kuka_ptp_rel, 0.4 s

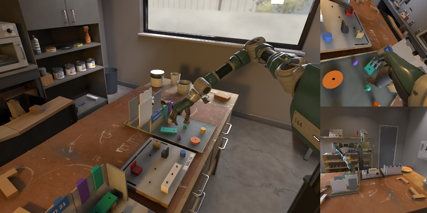R joints 49 97 -82 112 67 -21 19, 407 -410 82, 0 0 -100, 98 18 0, 33, tips 15 23 124, 24 71 125, 7 70 125, -10 40 66, -21 39 60. Torso joints 799. Base. Camera 536 458 656, -2 -87 -49, -100 0 2

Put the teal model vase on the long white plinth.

PTP_REL {A1 6.49, A2 3.49, A3 -11.39, A4 1.60, A5 -23.75, A6 -0.99, A7 30.91}
GRIP(32.7)
